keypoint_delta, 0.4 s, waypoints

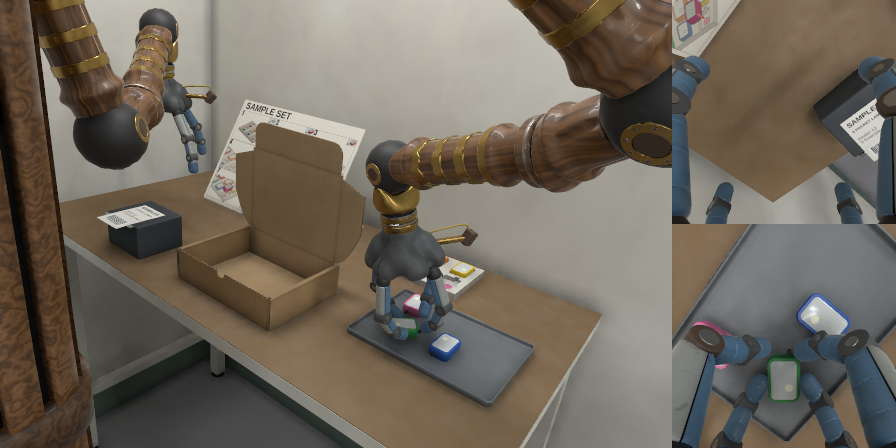R 179 485 759, 26 97 0, -69 18 -70, 47, tips 0 -33 176, 28 0 175, 3 34 177, -35 -3 176. L -379 352 1181, 0 100 0, 79 0 -62, 195, tips 0 110 179, 110 0 179, 0 -110 179, -110 0 179. Base. Camera 1319, 3 38 92, 100 -9 0

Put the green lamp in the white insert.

R500499500504498505494501495t500496502i509500504m496504503r498504503 L500500500500500500500500500 B500500500
